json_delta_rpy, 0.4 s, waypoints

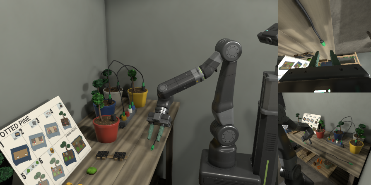R 387 229 55, 13 69 -71, -98 18 0, 36. Base. Camera 131 1424 692, 25 -92 -32, -97 -26 -1

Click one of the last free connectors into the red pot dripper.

{"arm": {"position": {"x": 4.9, "y": -0.5, "z": -35.6}, "rotation": {"roll": 0.0, "pitch": 0.0, "yaw": 11.7}, "grip": 0.23}, "base": {"forward": 0.0, "left": 0.1, "turn_left": 0.0}}
